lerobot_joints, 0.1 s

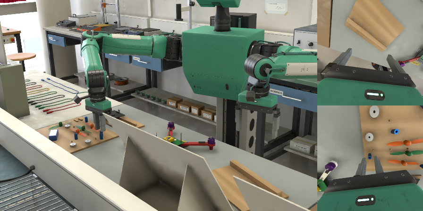R joints 103 47 -111 98 -83 77 -125, 610 -267 59, 1 0 -100, -10 -100 0, 25. L joints 105 63 -97 102 98 -96 -143, 564 383 171, 0 0 -100, -3 -100 0, 110. Torso joints 592. Base. Camera 1688 825 680, -76 -56 -33, -58 81 -4
{"right_j1.pos": 102.7, "right_j2.pos": 46.6, "right_j3.pos": -111.1, "right_j4.pos": 98.1, "right_j5.pos": -83.3, "right_j6.pos": 76.8, "right_j7.pos": -125.0, "right_grip.pos": 23, "left_j1.pos": 105.4, "left_j2.pos": 63.3, "left_j3.pos": -96.5, "left_j4.pos": 102.3, "left_j5.pos": 97.9, "left_j6.pos": -95.6, "left_j7.pos": -142.9, "left_grip.pos": 100, "t1.pos": 592.5, "forward.pos": 0.0, "left.pos": 0.0, "turn_left.pos": 0.0}

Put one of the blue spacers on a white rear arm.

{"right_j1.pos": 102.2, "right_j2.pos": 46.5, "right_j3.pos": -111.2, "right_j4.pos": 98.1, "right_j5.pos": -83.7, "right_j6.pos": 76.3, "right_j7.pos": -125.0, "right_grip.pos": 22, "left_j1.pos": 105.3, "left_j2.pos": 63.2, "left_j3.pos": -96.5, "left_j4.pos": 102.3, "left_j5.pos": 97.9, "left_j6.pos": -95.6, "left_j7.pos": -142.9, "left_grip.pos": 100, "t1.pos": 592.5, "forward.pos": 0.0, "left.pos": 0.0, "turn_left.pos": 0.0}
